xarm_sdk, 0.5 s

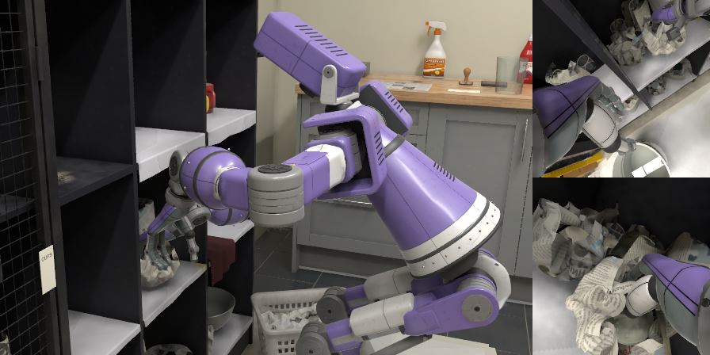R 644 86 546, 15 0 -99, 99 3 15, 0, tips 17 49 119, 20 59 125, 4 53 122, -12 55 122. L 426 323 701, -31 0 -95, -95 5 31, 55, tips 15 -12 124, 21 -82 125, 4 -82 125, -12 -83 122. Camera -152 1439 1245, 31 -91 -27, -94 -33 2
right.set_servo_cartesian([644.5, 85.8, 546.2, 171.5, 0.1, 91.5])
right.set_gripper_position(0)
right.move_thumb(17.3, 48.5, 118.8)
right.move_index(20.4, 58.8, 124.7)
right.move_middle(3.8, 53.2, 122.4)
right.move_ring(-12.3, 55.3, 121.9)
left.set_servo_cartesian([426.0, 323.5, 700.9, 161.7, -0.7, -92.7])
left.set_gripper_position(485)
left.move_thumb(15.4, -12.2, 124.4)
left.move_index(20.9, -81.8, 125.3)
left.move_middle(4.1, -82.1, 125.3)
left.move_ring(-12.3, -82.8, 121.5)

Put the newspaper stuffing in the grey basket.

right.set_servo_cartesian([643.6, 84.7, 569.3, 169.7, -0.1, 91.6])
right.move_thumb(19.0, 65.1, 111.1)
right.move_index(19.9, 40.3, 117.9)
right.move_middle(4.8, 48.7, 121.3)
right.move_ring(-12.3, 52.7, 121.8)
left.set_gripper_position(480)
left.move_thumb(15.4, -12.9, 124.4)
left.move_index(20.9, -81.5, 125.3)
left.move_middle(4.0, -82.3, 125.3)
left.move_ring(-12.3, -82.6, 121.5)
